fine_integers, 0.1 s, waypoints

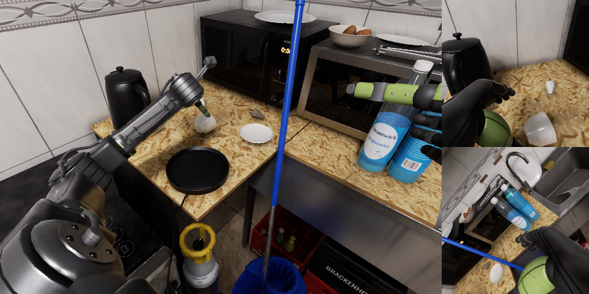R 386 76 404, 44 85 -30, 78 -53 -33, 96, tips 15 -12 123, 21 106 124, 4 106 125, -13 107 122, -28 104 102. L 532 593 141, 57 10 -82, 2 -99 -11, 96, tips 15 12 123, 21 -106 124, 4 -106 125, -13 -107 122, -28 -104 102. Camera 85 61 528, 57 53 -63, 68 -73 0
38559,7586,40396,-19132,-7350,-11247,9600,1492,-1201,12307,2112,10563,12425,394,10631,12533,-1256,10666,12163,-2816,10434,10224,53168,59260,14119,-28949,220,-9077,9600,1503,1198,12309,2111,-10567,12423,397,-10620,12530,-1256,-10691,12154,-2815,-10437,10222

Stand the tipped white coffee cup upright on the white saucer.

38524,7569,40349,-19123,-7350,-11255,9600,1492,-1200,12307,2112,10562,12425,393,10631,12533,-1256,10666,12164,-2816,10434,10224,53160,59929,14266,-28627,186,-8686,9600,1502,1195,12310,2111,-10563,12425,397,-10616,12531,-1257,-10692,12153,-2816,-10436,10223
